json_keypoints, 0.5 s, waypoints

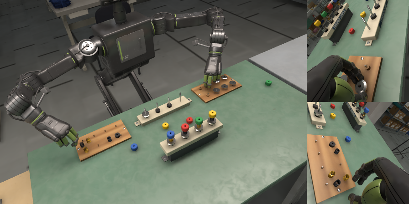R 446 -489 83, -1 5 -100, 80 60 2, 26, tips 15 26 124, 24 67 125, 7 67 125, -10 41 65, -21 39 59. L 476 201 26, 1 -1 -100, -61 79 -2, 24, tips 15 -25 125, 24 -64 126, 6 -65 126, -10 -43 56, -22 -42 51. Base. Camera 1113 -468 743, -65 35 -67, 55 83 -10
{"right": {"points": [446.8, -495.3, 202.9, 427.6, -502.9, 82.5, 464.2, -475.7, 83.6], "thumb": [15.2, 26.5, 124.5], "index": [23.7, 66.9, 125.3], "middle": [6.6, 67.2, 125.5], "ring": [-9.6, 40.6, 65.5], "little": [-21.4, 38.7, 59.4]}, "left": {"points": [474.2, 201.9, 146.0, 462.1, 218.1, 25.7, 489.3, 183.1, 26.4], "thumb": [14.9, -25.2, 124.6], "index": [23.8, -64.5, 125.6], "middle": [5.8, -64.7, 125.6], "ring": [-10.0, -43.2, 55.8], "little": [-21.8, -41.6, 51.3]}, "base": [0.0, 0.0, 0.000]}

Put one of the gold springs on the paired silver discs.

{"right": {"points": [471.2, -451.5, 208.0, 454.6, -468.9, 88.3, 485.0, -434.8, 87.8], "thumb": [15.3, 26.7, 123.8], "index": [23.8, 67.0, 126.0], "middle": [6.6, 67.1, 125.3], "ring": [-9.6, 40.6, 65.6], "little": [-21.1, 38.7, 59.5]}, "left": {"points": [474.5, 202.1, 145.9, 466.8, 212.3, 25.7, 485.0, 188.9, 26.2], "thumb": [16.2, -44.9, 119.3], "index": [22.0, -52.9, 121.9], "middle": [5.8, -55.7, 122.4], "ring": [-10.3, -42.6, 56.0], "little": [-21.3, -41.2, 51.8]}}
